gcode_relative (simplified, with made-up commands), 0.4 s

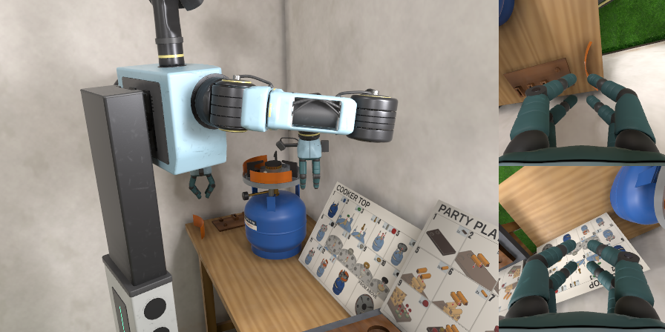R 383 -117 1041, 3 4 -100, 65 76 6, 15, tips 19 -16 131, 19 15 131, -19 15 131, -19 -15 131. L 317 418 866, 0 -1 -100, -89 45 0, 14, tips 19 15 131, 19 -15 131, -19 -15 131, -19 15 131. Base. Camera -391 -957 1466, 53 79 -31, 82 -57 -5

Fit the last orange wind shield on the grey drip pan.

T1 G91 G1 X0.3 Y0.2 Z-0.1 A0.0 B0.0 C0.0 S15.1
T2 G91 G1 X-4.2 Y6.4 Z-45.7 A0.1 B0.1 C7.2 S14.2
